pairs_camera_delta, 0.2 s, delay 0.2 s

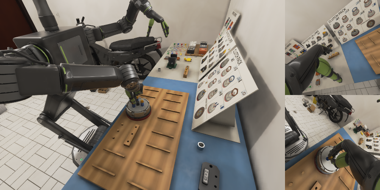R -48 31 637, 6 80 59, 5 -60 80, 0, tips 6 40 122, 24 51 124, 6 57 125, -10 43 56, -22 42 51. L 91 -374 800, 6 80 60, -97 -9 23, 96, tips 15 12 123, 21 -106 124, 4 -106 125, -13 -107 122, -28 -104 102. Base. Camera 505, -7 -80 -60

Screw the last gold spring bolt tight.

R: position x=+1 y=+2 z=-1 rotation rx=+1.4 ry=+10.9 rz=+7.0 thumb thumb_x=+10 thumb_y=+16 thumb_z=-6 index index_x=-2 index_y=-7 index_z=-3 middle middle_x=+0 middle_y=-10 middle_z=-5 ring ring_x=+0 ring_y=+0 ring_z=+0 little little_x=+0 little_y=+0 little_z=+0 | L: position x=+1 y=+0 z=+0 | base forward=+0 left=+0 turn_left=+0.0
